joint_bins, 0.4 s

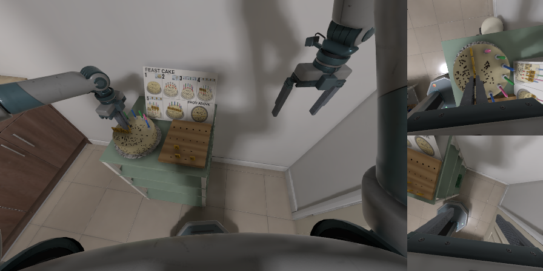R joints 141 -16 144 121 -129 -45 -63, 491 -347 333, -1 0 -100, 0 -100 0, 128. L joints 84 52 -97 96 85 -79 123, 618 347 145, 0 0 -100, 98 -22 0, 5. Torso joints 855. Base. Camera 130 -2 711, 59 -4 -81, -6 -100 0

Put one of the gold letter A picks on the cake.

128 128 128 128 128 128 128 255 125 127 128 126 126 131 127 0 128 128 128 128
